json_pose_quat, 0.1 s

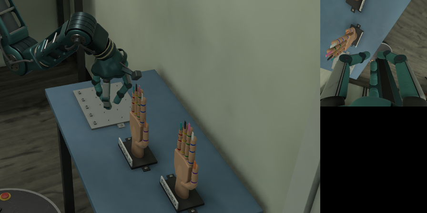R 508 -71 293, 0 0 -100, -78 -63 0, 21, tips 0 -19 152, 16 9 152, -16 9 152. Base. Camera 905 -1133 1088, -19 79 -58, 96 27 5
{"arm": {"position": [0.508, -0.071, 0.293], "rotation": [0.000, 0.902, -0.432, -0.001], "gripper": 0.021, "thumb": [0.000, -0.019, 0.152], "index": [0.016, 0.009, 0.152], "middle": [-0.016, 0.009, 0.152]}, "base": [0.000, 0.000, 0.000]}

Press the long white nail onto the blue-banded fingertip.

{"arm": {"position": [0.501, -0.082, 0.284], "rotation": [0.000, 0.904, -0.429, -0.001], "index": [0.015, 0.009, 0.152]}}
